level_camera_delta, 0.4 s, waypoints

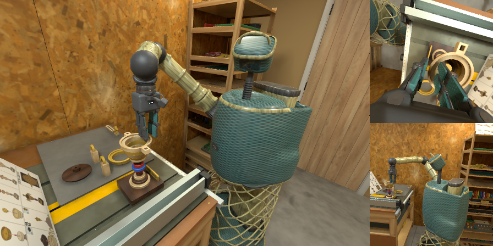R -123 285 536, -1 100 -1, -74 -1 -67, 26. Base. Camera 1401, 2 41 91, 100 -4 0

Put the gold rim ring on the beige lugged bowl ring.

R471478528500516500500 B500500500
